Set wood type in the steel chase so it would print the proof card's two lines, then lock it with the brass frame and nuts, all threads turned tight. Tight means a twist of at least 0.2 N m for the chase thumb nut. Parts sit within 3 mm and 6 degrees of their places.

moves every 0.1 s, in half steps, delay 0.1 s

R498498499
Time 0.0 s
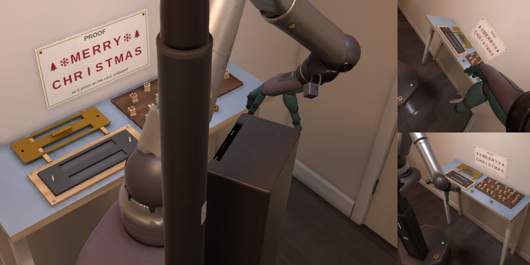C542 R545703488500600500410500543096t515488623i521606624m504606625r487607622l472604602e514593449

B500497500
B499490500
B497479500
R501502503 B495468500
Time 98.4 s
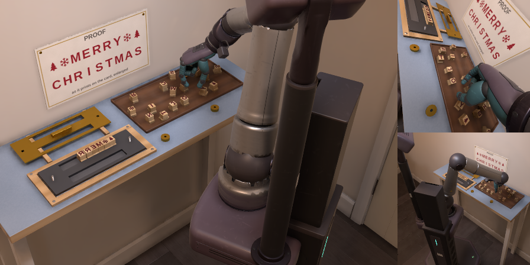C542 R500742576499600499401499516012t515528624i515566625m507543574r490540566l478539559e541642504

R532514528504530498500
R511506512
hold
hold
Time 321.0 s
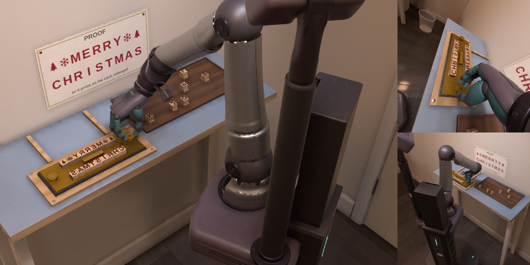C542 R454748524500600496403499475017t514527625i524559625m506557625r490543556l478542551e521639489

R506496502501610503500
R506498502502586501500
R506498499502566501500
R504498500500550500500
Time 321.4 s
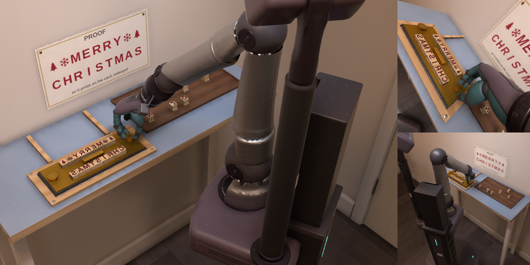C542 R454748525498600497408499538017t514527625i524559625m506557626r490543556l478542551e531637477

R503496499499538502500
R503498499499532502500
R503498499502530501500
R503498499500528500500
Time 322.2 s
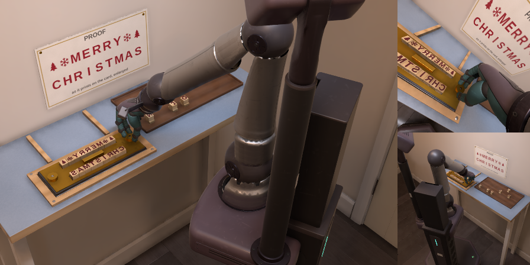C542 R455748525496600498431499572017t514527625i524559625m506557626r490543556l478542551e534637474

R504498498500564500500
R503498499500584500500t503517495i497488495m500491495
R503496499500606500500
R504496498500626500500
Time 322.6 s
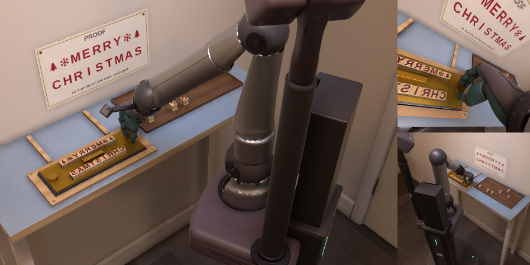C542 R455748525496600499465499594017t515527625i524559625m506557625r490543556l478542551e532637477

R502496497500638500500
R502496494500644500500e393526588
R502496494499646497500t503519495i499490496m500493497
R502496494498646499500
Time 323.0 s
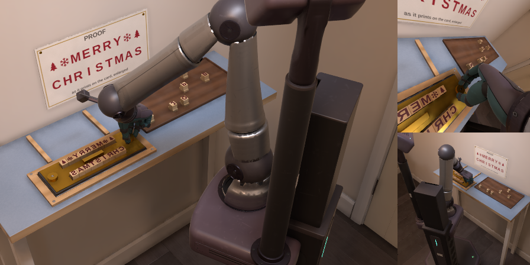C542 R456748524495600503544500590017t514526625i523558625m506557625r490543556l478542551e518639489

R499496494498636499500
R498496496498608499500
R499496497498576499500t505519495m499491496
R498496499498542499500
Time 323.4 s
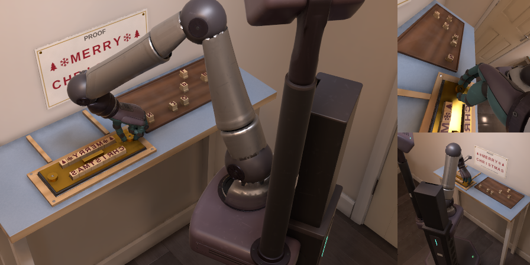C542 R456748524499600504593500536017t513526625i524558625m507558625r490543556l478542551e503645499

hold
hold
hold
Rt503512497i498493497m500494497
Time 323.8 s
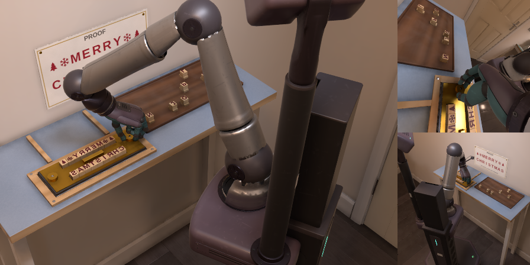C542 R456748523500600504597499524017t514526625i524559625m506557625r490543556l478542551e500647501

Rt501503500i500498500m500499500
Rt500498500i500501500m500501500
Rt500496500i500503500m500503500
Rt500494499i500507499m500508499r500500501l500500501
Rt501497500i500508500m500510499r500498503l501498503
Rt501502500i500505501r500497504l501497504
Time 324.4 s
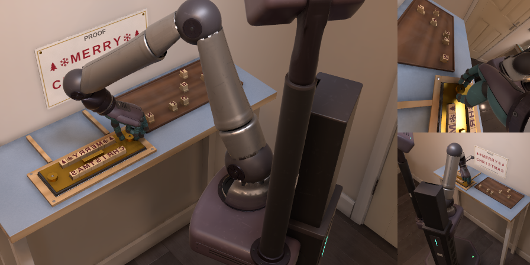C542 R455748524500600504597499524025t514522625i524563625m507562625r490543556l478542551e500647501

Rt501504500m500503500r500497504l500499504
Ri499500500r500499506l500499503
R499500502494500501500
R498500503492496502500t500501500l501500502
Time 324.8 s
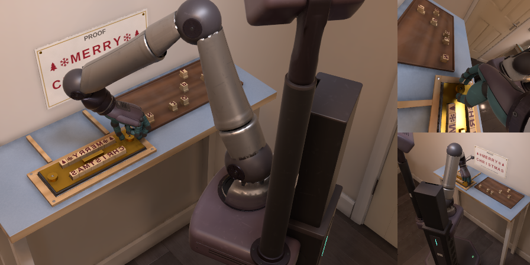C542 R455748524500600504597499524030t515524624i524568626m506569625r490539562l478540556e500647501

R498496503493486500500m500499500l501500502e506500509
R500492500496464500500r500501501
R503490499500428500500l500500502
R503490499502394501500r500500501
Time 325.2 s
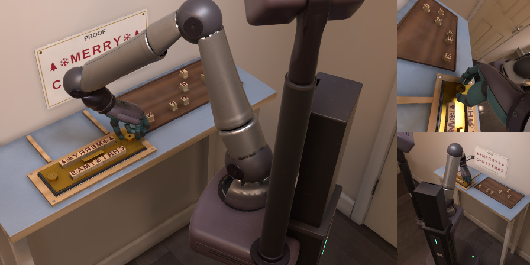C542 R455748524499600500595501532028t515525624i523568625m506568625r490540565l479539558e501647502

R503494499502370501500
R502496501502360501500
R501498498503356499500
R503498499503356499500
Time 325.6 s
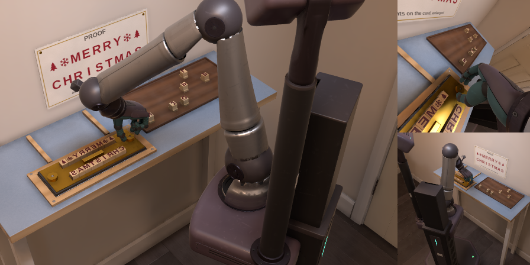C542 R455747524499600500552501585028t515525624i523568625m506568625r490540566l478539560e513641493

R504498498503360499500
R503498499502368501500
R503498499502390501500
R503498499499412502500
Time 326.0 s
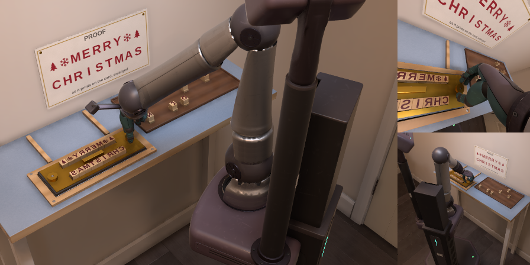C542 R455747524500600500471500596028t515525624i523568625m506568625r490540566l478539560e530637479

R502498501501432503500
R501498503501444503500
R501498503502454501500
R501498503502460501500
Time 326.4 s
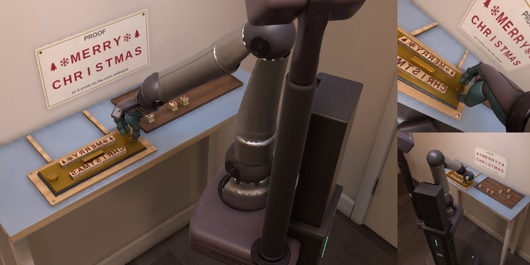C542 R455747523500600499431500572028t515525624i523568625m506568625r490540566l478539560e535637473

R501498503502464501500
R501500503500464500500
R502500501500464500500
R500500500500460500500
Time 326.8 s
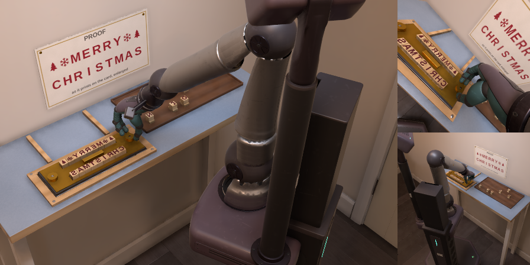C542 R455747524499600500416500555028t515525624i523568625m506568625r490540566l478539560e535637474

R500500500500452500500
R500498500502442501500
R499498502502428501500
R499498502502404501500
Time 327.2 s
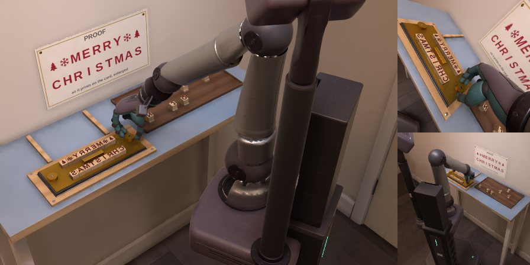C542 R455747524500600500405500531028t515525624i523568625m506568625r490540566l478539560e533637476

R499498502502380501500
R500498500501362503500
R502498501499354502500
R504500500500354500500
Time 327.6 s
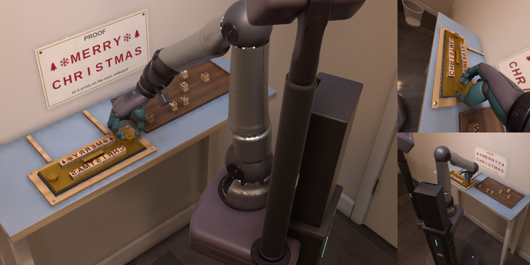C542 R454747524500600501406500467028t515525624i523568625m506568625r490540566l478539560e522638485

R504502500501354498500
R504502500501354498500
R503502499501354498500
R502506501501358498500
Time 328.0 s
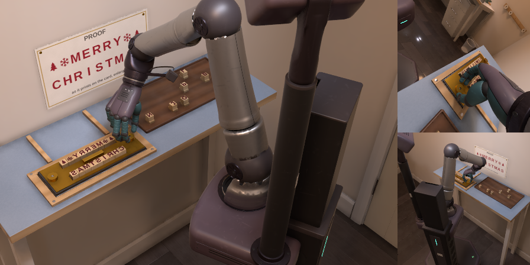C542 R455747524499600501464500407028t515525624i523568625m506568625r490540566l478539560e509643498

R502508501501368498500
R502508501501400498500
R502506501501434498500
R503504499501468498500
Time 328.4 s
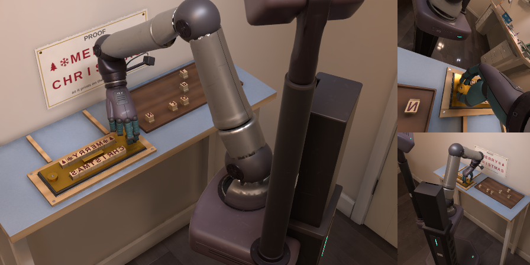C542 R455748524499600500540501409028t515525624i523568625m506568625r490540566l478539560e499648504

hold
hold
R502498501500500500500
hold
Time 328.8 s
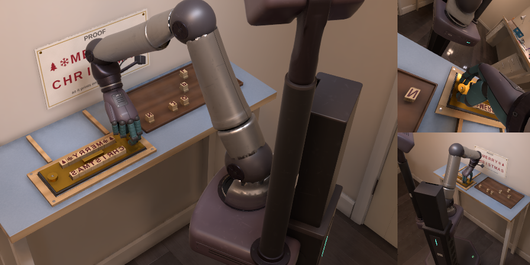C542 R455748524499600500553500415028t515525624i523568625m506568625r490540566l478539560e498649504

Rt500505500i500495500m500496500
R501500498
Rt500505500i500495500m500496500
Rt499500500i501500500m500496500
Rm500495500
Rt500506498i499497499m500499499r500500499
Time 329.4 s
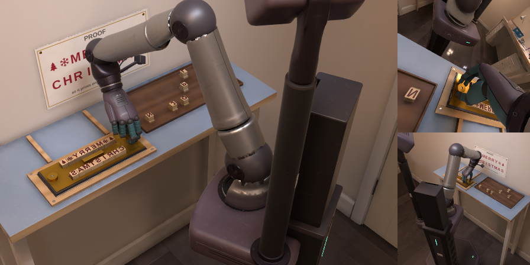C542 R455748524499600500553500415021t515528625i524565626m506563626r490540566l478539560e498649504

R502500501500504500500t501513496i499494498m500497498r500500497l501500497
R502500501498516499500t501511497i499495499m500498498
R502500501498538499500t501511497i499494498m500496498r500500497
R503500499500576500500t502512497r500500497l501500497
R503498499500610500500r500500497
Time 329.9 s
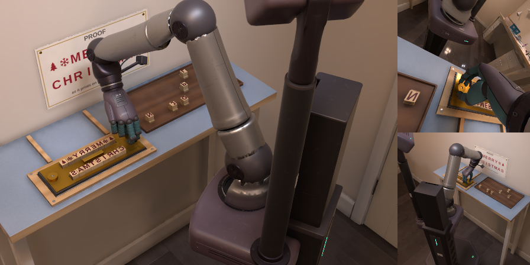C542 R454749524500600500545500411018t514530624i524564625m507563624r490540563l479539557e498649505

R503498499500634500500i499493499r500500497
R501498498500642500500t503513497m499495499r500501497l500500498
R501498498500646500500t503515496i499492498m499494498l500500498
R501500498499646502500t504517495r500501497l500501498
